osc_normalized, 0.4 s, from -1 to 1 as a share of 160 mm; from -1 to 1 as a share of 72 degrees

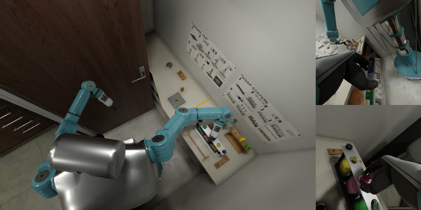R 50 -623 987, -2 3 -100, -72 70 3, 29, tips 14 24 124, 24 69 125, 7 69 125. L 431 4 1070, -2 -2 -100, 71 71 -3, 45, tips 16 -17 125, 24 -76 126, 6 -77 126. Base. Camera -44 -221 2169, 34 -8 -94, -28 -96 -2

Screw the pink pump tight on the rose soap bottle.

[-0.009, -0.002, -0.007, -0.002, -0.001, 0.479, 0.38, 0.006, 0.003, 0.000, 0.000, 0.000, 0.000, 0.000, 0.000, 0.000, 0.000, 0.000, 0.000, 0.000, 0.000, 0.000, 0.08, 0.000, 0.000, 0.000, 0.000, 0.000, 0.000, 0.000, 0.000, 0.000, 0.000, 0.000, 0.000]
